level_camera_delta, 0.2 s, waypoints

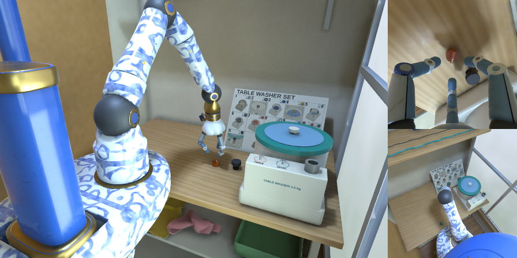R 89 490 924, 10 99 10, 100 -9 -2, 48, tips 0 -32 146, 28 16 147, -28 16 147. Base. Camera 569, 0 39 92, 100 0 0

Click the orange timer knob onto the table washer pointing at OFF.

R502505501498500502499t500500500i500500500m500500500 B500500500
